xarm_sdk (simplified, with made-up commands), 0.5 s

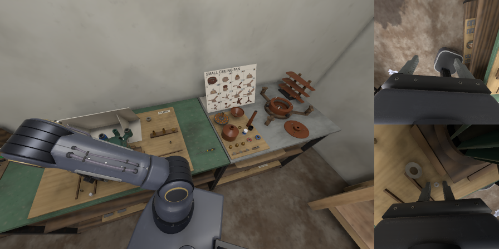R 481 -191 30, 0 0 -100, -100 0 0, 30. L 436 401 324, 0 -1 -100, 26 -96 1, 92. Base. Head -76 52. Camera -9 -73 793, 14 -60 -78, -97 -24 0
right.set_servo_cartesian([480.5, -191.5, 30.4, 179.7, -0.2, -89.8])
right.set_gripper_position(228)
left.set_servo_cartesian([436.0, 400.6, 324.0, 179.6, 0.4, 15.2])
left.set_gripper_position(712)
base.move(0.0, 0.0, 0.0)
head.move(-76.4, 51.6)

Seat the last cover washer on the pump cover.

right.set_servo_cartesian([480.6, -191.0, 22.4, 179.8, -0.2, -89.6])
right.set_gripper_position(205)
left.set_servo_cartesian([436.1, 400.4, 324.0, 179.6, 0.4, 15.2])
base.move(-0.2, 0.0, 0.0)
